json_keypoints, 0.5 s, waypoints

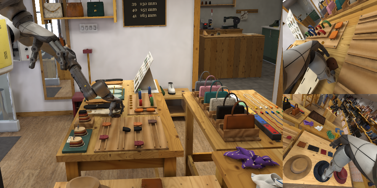R 527 -239 1338, 0 0 -100, 100 0 0, 104, tips 9 -10 133, 25 112 135, 7 113 135, -11 113 131. L 505 516 869, 1 1 -100, -43 -90 -2, 38, tips 13 -13 127, 17 -88 128, 7 -47 81, -11 -43 72. Base. Camera 1045 -1108 1521, -22 93 -29, 97 22 -3
{"right": {"points": [527.3, -239.5, 1457.9, 465.2, -239.4, 1338.0, 588.9, -239.4, 1337.9], "thumb": [8.8, -10.0, 133.1], "index": [24.9, 112.2, 134.9], "middle": [6.5, 112.7, 135.3], "ring": [-11.4, 113.1, 131.3]}, "left": {"points": [503.5, 514.7, 989.2, 492.3, 490.4, 868.7, 516.8, 542.6, 869.7], "thumb": [13.2, -13.4, 126.6], "index": [16.5, -87.7, 128.3], "middle": [6.6, -46.9, 80.5], "ring": [-10.8, -43.4, 71.7]}, "base": [0.0, 0.0, 0.000]}

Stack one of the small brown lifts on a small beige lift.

{"right": {"points": [528.2, -239.4, 1457.5, 466.0, -239.3, 1337.7, 589.7, -239.2, 1337.4]}, "left": {"points": [503.2, 514.2, 982.2, 493.7, 493.8, 861.7, 514.9, 539.1, 862.7], "thumb": [14.3, -18.8, 122.3], "index": [16.5, -82.3, 123.5], "middle": [6.9, -47.0, 80.8], "ring": [-10.1, -43.3, 71.2]}, "base": [0.1, -0.2, -0.001]}
